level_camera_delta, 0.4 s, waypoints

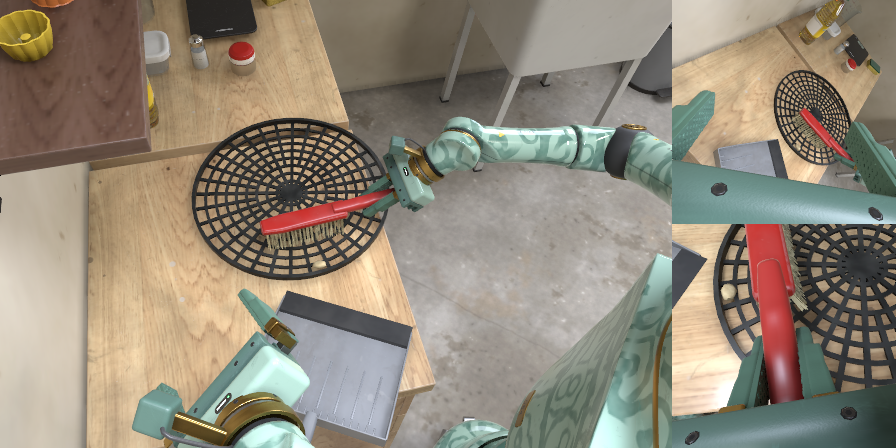R 79 865 610, -72 68 -14, -28 -10 96, 22. L -112 525 196, -44 53 72, 64 -38 67, 110. Camera 1817, 2 84 55, 100 -2 0

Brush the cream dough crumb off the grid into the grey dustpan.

R507505509504493502478 L501499499499500500500
